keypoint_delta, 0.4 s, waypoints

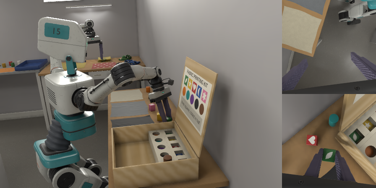R 110 562 1173, 23 95 -20, -67 1 -74, 33. L -380 334 1820, 0 100 -1, -82 -1 -57, 128. Base. Camera 642, -2 33 94, 100 5 0

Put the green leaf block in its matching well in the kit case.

R492427482496501515523501510 L500500500
